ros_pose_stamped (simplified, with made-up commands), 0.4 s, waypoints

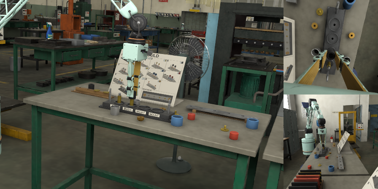R 420 -667 104, 0 0 -100, -100 0 0, 35. Base. Camera -1049 -1403 481, 88 41 -23, 44 -90 8
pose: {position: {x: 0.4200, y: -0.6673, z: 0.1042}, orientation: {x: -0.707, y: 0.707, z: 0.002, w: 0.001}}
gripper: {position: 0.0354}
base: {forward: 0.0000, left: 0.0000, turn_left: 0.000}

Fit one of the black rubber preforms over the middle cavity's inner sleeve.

pose: {position: {x: 0.4202, y: -0.6677, z: 0.0933}, orientation: {x: -0.707, y: 0.707, z: 0.001, w: 0.000}}
gripper: {position: 0.0270}
